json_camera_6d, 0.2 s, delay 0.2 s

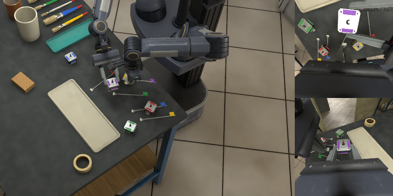R -149 -72 1775, 24 97 9, -94 25 -23, 42. L -70 -74 1798, -7 51 86, -34 -82 46, 5. Camera 2484, 7 -51 -85
{"right": {"position": [-0.149, -0.072, 1.775], "rotation": [0.250, 0.033, -0.968, -0.938, 0.255, -0.234], "gripper": 0.042}, "left": {"position": [-0.070, -0.074, 1.798], "rotation": [-0.938, 0.255, -0.234, -0.338, -0.821, 0.461], "gripper": 0.005}}

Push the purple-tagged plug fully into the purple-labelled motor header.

{"right": {"position": [-0.149, -0.073, 1.775], "rotation": [0.250, 0.031, -0.968, -0.938, 0.255, -0.234], "gripper": 0.032}, "left": {"position": [-0.083, -0.072, 1.796], "rotation": [-0.930, 0.233, -0.285, -0.347, -0.817, 0.461], "gripper": 0.000}}
